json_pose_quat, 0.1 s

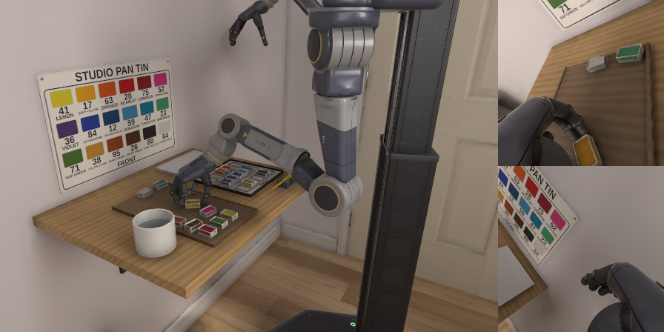R 366 -383 409, 0 0 -100, 100 0 0, 96, tips 15 -12 123, 21 106 124, 4 106 125, -13 107 122, -28 104 102. L 434 95 27, 2 1 -100, -96 -27 -2, 44, tips 15 -17 124, 24 -76 125, 6 -76 125, -10 -40 66, -21 -39 60. Base. Camera 117 965 495, 17 -91 -37, -98 -18 0
{"right": {"position": [0.366, -0.383, 0.409], "rotation": [0.002, -0.707, -0.707, 0.000], "gripper": 0.096, "thumb": [0.015, -0.012, 0.123], "index": [0.021, 0.106, 0.124], "middle": [0.004, 0.106, 0.125], "ring": [-0.013, 0.107, 0.122], "little": [-0.028, 0.104, 0.102]}, "left": {"position": [0.434, 0.095, 0.027], "rotation": [0.009, -0.795, 0.606, -0.006], "gripper": 0.044, "thumb": [0.015, -0.017, 0.124], "index": [0.024, -0.076, 0.125], "middle": [0.006, -0.076, 0.125], "ring": [-0.010, -0.040, 0.066], "little": [-0.021, -0.039, 0.060]}, "base": [0.000, 0.000, 0.000]}

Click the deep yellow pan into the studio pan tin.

{"left": {"gripper": 0.035, "thumb": [0.015, -0.022, 0.124], "index": [0.024, -0.071, 0.125], "middle": [0.006, -0.072, 0.125], "little": [-0.021, -0.040, 0.059]}}
